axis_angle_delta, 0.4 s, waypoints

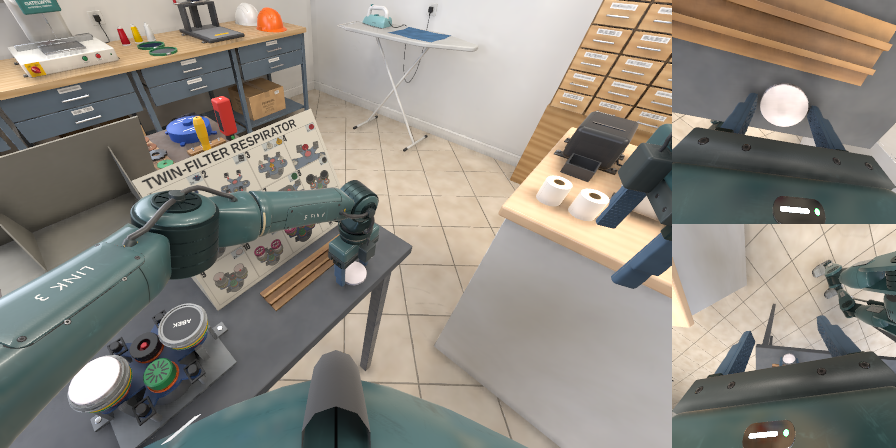R 334 -328 316, 0 1 -100, -91 41 1, 88. L 519 -38 16, -1 0 -100, 72 -69 -1, 71. Base. Head 0 45. Camera 111 0 570, 71 0 -70, 0 -100 0

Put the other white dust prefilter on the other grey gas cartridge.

left position: 0.0 0.0 0.4; gripper: 6.1
base: 0.0 0.0 0.0
